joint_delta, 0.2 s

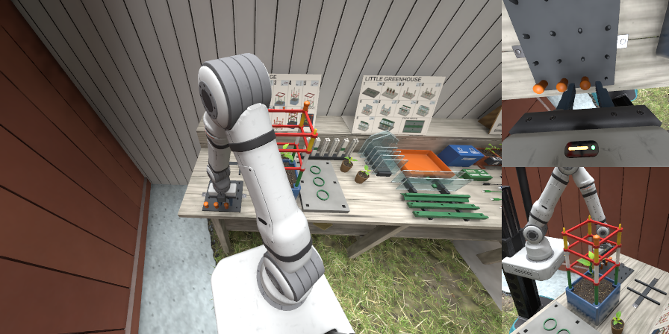R joints -18 27 134 0 20 38, 409 114 52, -1 -1 -100, -35 -94 1, 38. Torso joints 465. Base. Head -18 48. Camera -1 126 735, 64 -21 -74, -31 -95 0

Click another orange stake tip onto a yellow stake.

R500526500500473500500 B500500500 E501500
